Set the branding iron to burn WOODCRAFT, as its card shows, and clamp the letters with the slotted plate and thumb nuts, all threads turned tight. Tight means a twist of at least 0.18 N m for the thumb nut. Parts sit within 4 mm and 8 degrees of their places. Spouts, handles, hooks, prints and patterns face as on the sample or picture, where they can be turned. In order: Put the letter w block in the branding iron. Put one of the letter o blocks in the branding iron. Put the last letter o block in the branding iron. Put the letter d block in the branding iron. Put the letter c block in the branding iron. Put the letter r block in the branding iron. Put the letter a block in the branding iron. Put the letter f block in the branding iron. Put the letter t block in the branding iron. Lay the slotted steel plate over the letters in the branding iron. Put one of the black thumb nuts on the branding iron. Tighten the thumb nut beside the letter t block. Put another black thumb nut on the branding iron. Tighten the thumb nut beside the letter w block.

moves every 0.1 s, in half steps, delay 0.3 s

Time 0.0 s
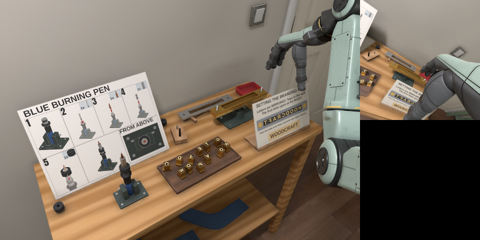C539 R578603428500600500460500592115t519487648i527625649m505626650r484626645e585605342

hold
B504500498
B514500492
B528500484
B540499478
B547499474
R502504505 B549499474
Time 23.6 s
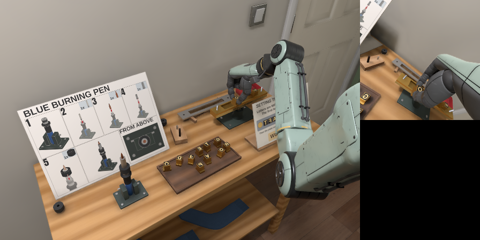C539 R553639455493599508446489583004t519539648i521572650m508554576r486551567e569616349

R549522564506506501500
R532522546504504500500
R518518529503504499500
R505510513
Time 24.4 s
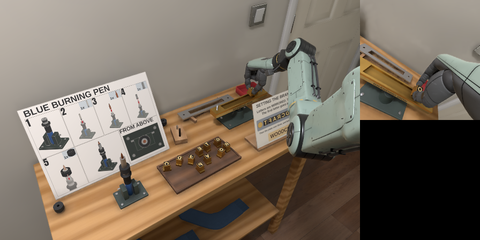C539 R570646477492599512452486586004t519539648i521572650m508554576r486551567e576607363

R494508498
R497508497503500499500
R499506497
R502504496500500500500
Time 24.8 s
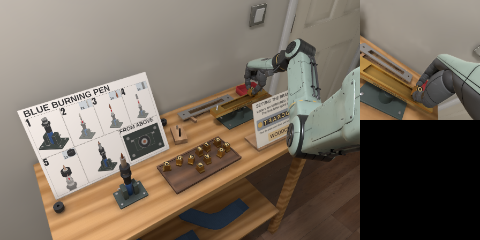C539 R569647477493599512452486586004t519539648i521572650m508554576r486551567e575607363

R504502495
R503504497496500498500
R502504501494500498500
R501504507490500493500
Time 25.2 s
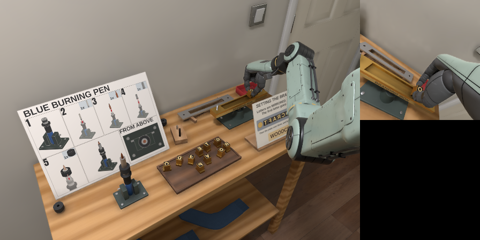C539 R570648476493599513452485586004t519539648i521572650m508554576r486551567e575608362

R501504509485500489500
R499502508488500493500
R499502506495500496500
R499502502
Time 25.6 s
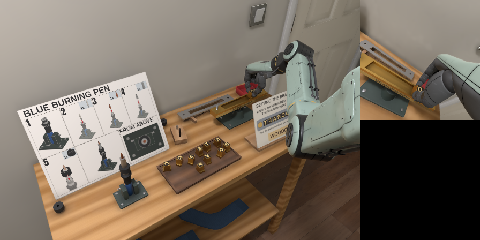C539 R570650477497600507451492587004t519539648i521572650m508554576r486551567e575605366

R500504500500500500500
hold
hold
Rt501508498i501492498
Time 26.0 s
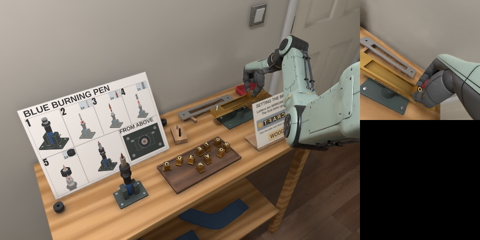C539 R570650477499600503451497587005t519539648i521571650m508554576r486551567e574603368

Rt500501500i500500501
Rt500499500i500501500
hold
Rt500499500i500501499
hold
Rt500495500i499505500m500500501r500500501
Rt500492500i499508500m500500502r500498506
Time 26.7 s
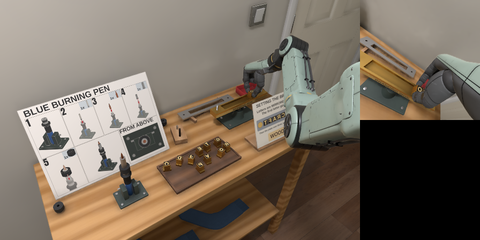C539 R570650477499600503451497587007t519537649i521573650m508554576r486551567e574603368

Rt500494500i499506500m500499509r500497508
Rt500499500m500499506r500497508
Rm500499508r500499506
Rm500500506r500500504
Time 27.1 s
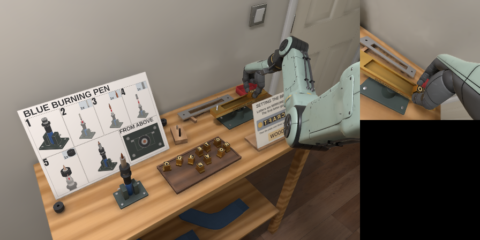C539 R570650477499600503451497587017t519531649i520579650m508554577r486550571e575603368

R498490499m500500506
R499474497
R494454489500498500500r500500501
R488434477498494499500
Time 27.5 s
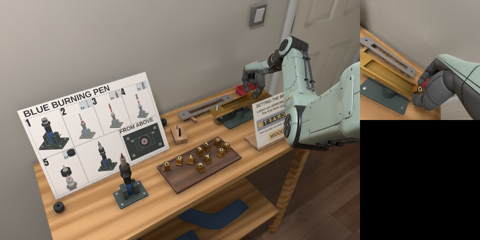C539 R570650477499600503451497587016t519531649i520581650m508552587r486548579e574603368

R479428463498492499500
R469432445498492499500
R460444431497490501500
R455458422497490501500
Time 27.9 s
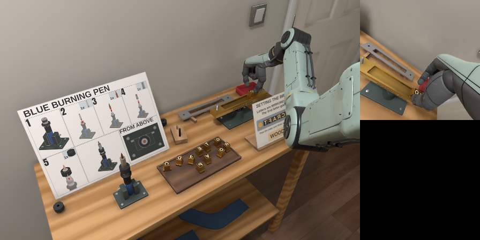C539 R568638474500600503449497586016t519531649i520581650m508552589r486548580e574605366

R455472418498492499500
R452486412497490501500
R451498412497490501500
R451510412496490500500
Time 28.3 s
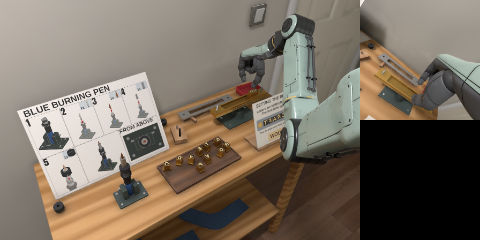C539 R559627458500600503443497582016t519531649i520581650m508552589r486548580e570611358

R452520414496490500500
R455532418497490501500
R455544422497490501500
R460556426497490501500
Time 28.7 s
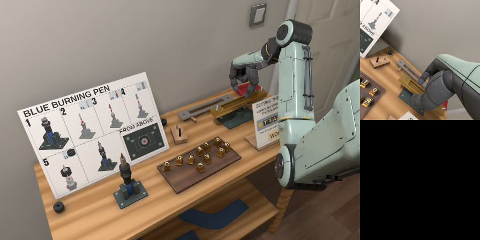C539 R549627439500600502438498578016t519531649i520581650m508552589r486548580e566619344

R465566435498492499500
R469578445498492499500
R478582460497490501500
R485582474499492502500
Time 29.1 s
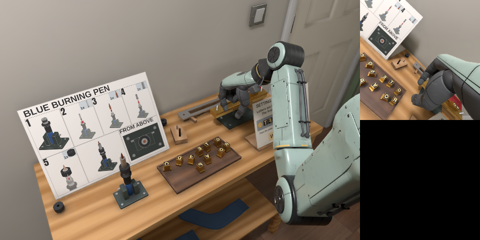C539 R539638422500600501432499573016t519531649i520581650m508552589r486548580e563624326

R491572485500494500500
R497552492500496500500
R499530497500498500500
R500512500
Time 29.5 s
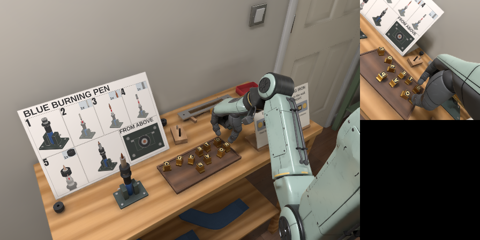C539 R535656414500600500428500569016t519531649i520581650m508552589r486548580e562626314

hold
hold
hold
R497510503
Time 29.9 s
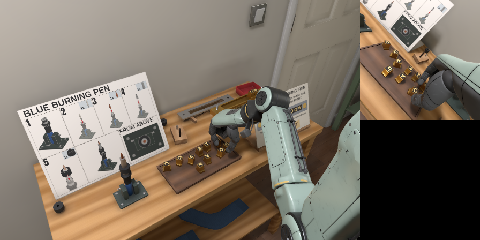C539 R534662413500600500427500568016t519531649i520581650m508552589r486548580e562626313

R495520507
R496524505500498500500
R499524502t500502500i500498500
R500520500t500505500i500495500
R500512500i500494500
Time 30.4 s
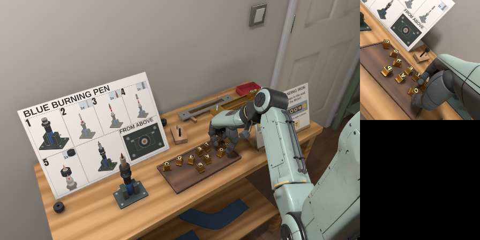C539 R534664414500600500427500568016t519531649i520581650m508552589r486548580e562626314

Rt500505500i501494500
R501502498t500504500i501494500
Rt500504500i501494500
Rt500501500i500498500
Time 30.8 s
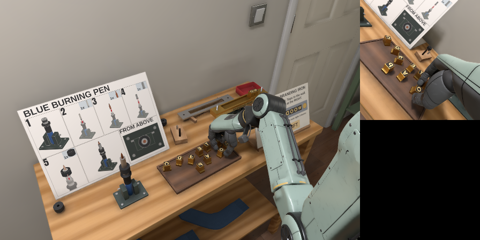C539 R534668414500600500426500567009t519536649i521576650m508552590r486548580e562626313

Rt501506498i501493498m500500499r500500499
Rt501512496i502488495m500499496r500500496
R500496500t502516495i503485494
R500490500500504500500i502487495m500500496r500500496
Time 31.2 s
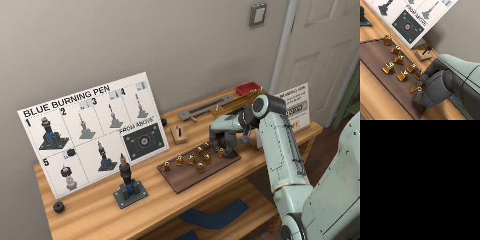C539 R534668414500600500426500567006t519537649i521573651m508552590r486548580e562626313

R500492500500526500500i502486496m500500496r500500497
R500496500500548500500m500500496r500500497
R500498500500556500500i502485495m500500496r500501497
R500498500502556501500
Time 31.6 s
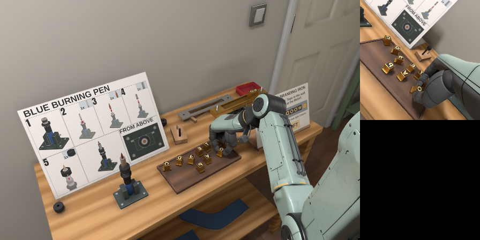C539 R534667414500600500429500570004t519538648i522571650m508552585r486548575e562627311

R500500500502556501500m500500496r500501497
R498500499500558500500
R498500499501554498500m500501497r500501497
R500502500501534498500
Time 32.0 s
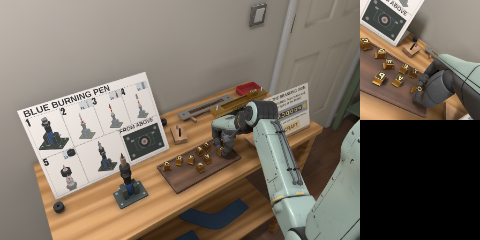C539 R534667414500600500464500593004t519538648i521571650m508552580r486549571e563627304

R500508500500512500500t502512497i502489497r500501499
Rt501505499i501496499r500500501
R500502500t500499500i500500499m500499501r500499501
Ri499500500r500499501
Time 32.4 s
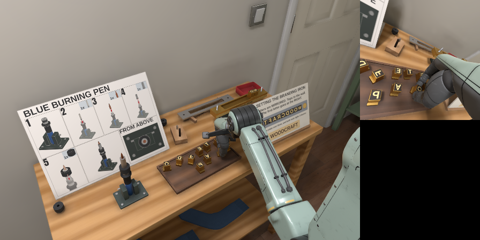C539 R534667414500600500496500600004t519538648i521571650m508553577r486550568e563627303

Rt500499500i499500500
Ri500501500
Rt500498500i500502500
Rt500493500i499508500m500500502r500500503
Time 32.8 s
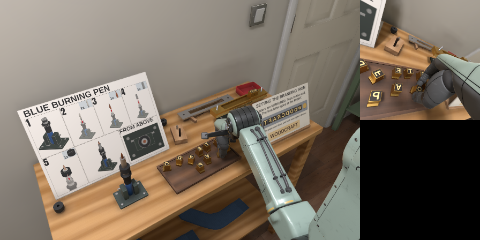C539 R534668414500600500496500600007t519536649i521573650m508552578r486550569e563627303

Rm500500506r500499506
Rt500497500m500500504r500499507
Rm499500508r500499506
Rr500500504
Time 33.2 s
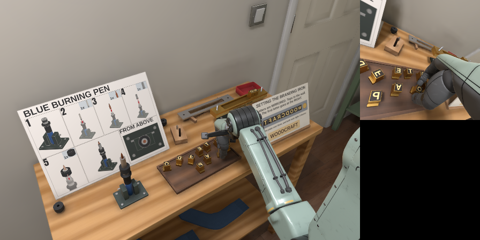C539 R534668414500600500496500600016t519531649i520580650m509552580r486549572e563627303

R500498500m500501505
R500488500
R500474500m500501502r500500501
R504470500
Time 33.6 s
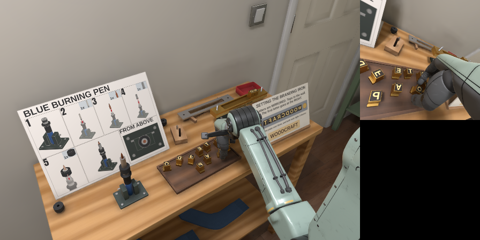C539 R534668414500600500496500600017t519531649i520582650m508552588r486548579e563627303

R509474499500498500500
R506484501500480500500
R502496501500458500500
R500500500500446500500
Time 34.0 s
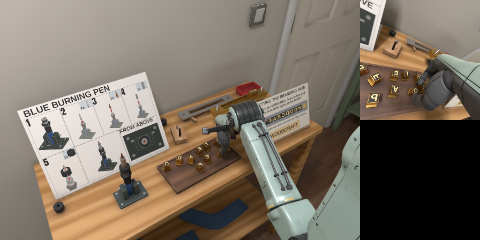C539 R535662414500600501495499600017t519531649i520582650m508553590r486548580e563627304

R500500500500442500500
R500500500500440500500
R500500500500438500500
R502500501498434499500
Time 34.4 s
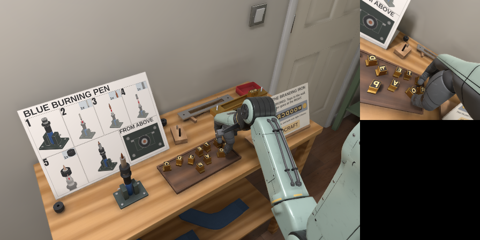C539 R535662414500600501458500591017t519531649i520582650m508553590r486548580e562627306

R501500503498430499500
R499500502500426500500
R500500500499424502500
R502500501497428501500
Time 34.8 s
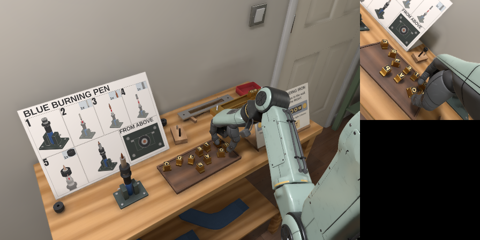C539 R535662414500600501419500559017t519531649i520582650m508553590r486548580e563626317

R502500501498436499500
R500500500498448499500
R498500499498472499500
hold
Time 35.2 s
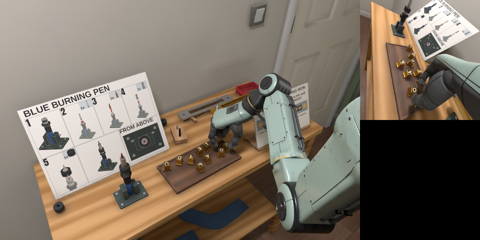C539 R535662414499600501400499508017t519531649i520582650m508553590r486548580e564623332

hold
R500500500500500500500
R496510498
R493518497498498499500
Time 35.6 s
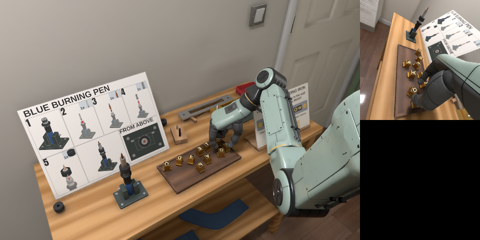C539 R535662414500600500400500496017t519531649i520582650m508553590r486548580e564621336

R493524497
R498524499t500502500i500496500
R500518500t501505500i501493500
R500512500t500505500i501493500
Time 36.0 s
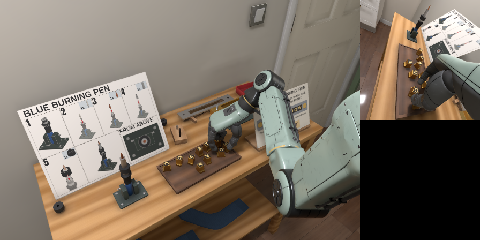C539 R534666414500600499400500495017t519531649i520581650m508553590r486548580e563622336

Rt500504500i501493500
Rt500504500i501493500
R502500501t500504500i501493500
Rt500502499i500496498
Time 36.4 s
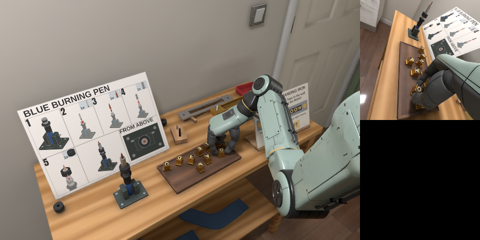C539 R534668414500600499400500495008t520536649i521574651m508553590r486548580e563622336

Rt501508498i501491497m500500497r500500498
R500498500t501514496i502486495m500499496r500500496
R500480500500502500500t502516496i503485495
R500460500500506500500t502517495i503484494m500500496r500500496
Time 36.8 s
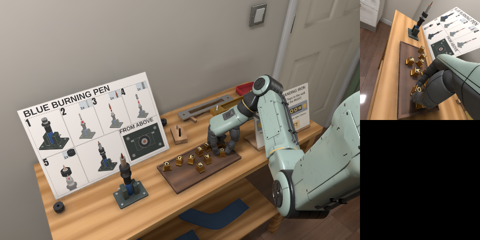C539 R534668414500600500400500495006t519536649i521570650m508553589r486548579e563622336

R503434503502516501500m500500496r500500497
R507412509501526503500i502485495m500500496r500500497
R513404521500532504500t502515496m500500496r500501497
R517404531499534506500
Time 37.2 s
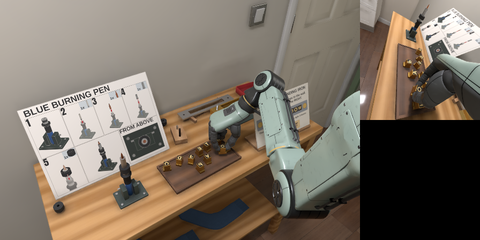C539 R534659414500600500400500501005t519537648i522570650m508553584r486549574e563622335

R525410543499534506500m500500496r500501497
R532422557500534504500
R541438572500534504500t502516495m500501497r500501497
R546456580500534504500
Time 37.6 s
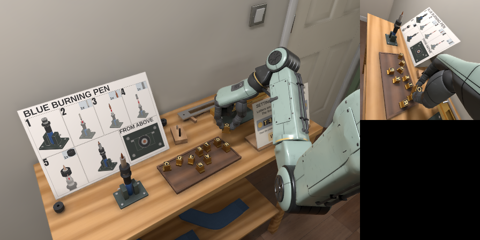C539 R538638421496600501404496526005t519537649i522570650m508553579r486550571e566620340

R548478586503534503500
R551496591504536502500
R549510590503536503500
R549522588505534504500
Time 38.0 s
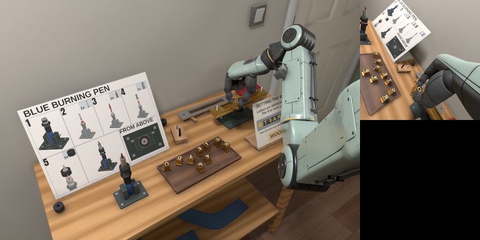C539 R548628438493600503414492551005t519538648i522570651m508554576r486551568e570615351

R548536588506534502500
R543544583506536501500
R538552575506534501500
R531554565506530501500
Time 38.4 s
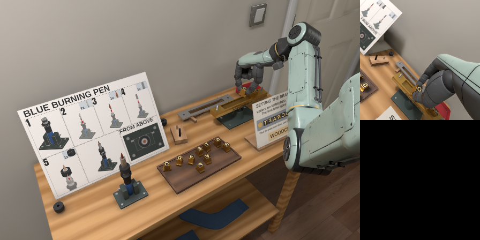C539 R560634461491599507433489574005t519538648i522570651m508554576r486551568e573610358

R518548545504524500500
R510538524504516500500
R502520510
R500508500503502499500
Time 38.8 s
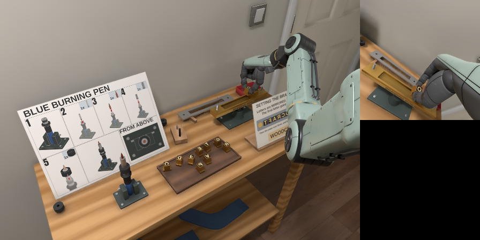C539 R565643473491599510449487585005t519538648i522570651m508554576r486551568e574608361

hold
hold
R497506501502502496500
R497512501504504495500
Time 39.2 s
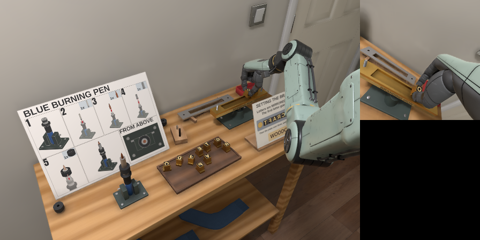C539 R566646474492599512452485586005t519538648i522570651m508554576r486551568e574609360

R498510499
R501506498
R503504497
R503504497
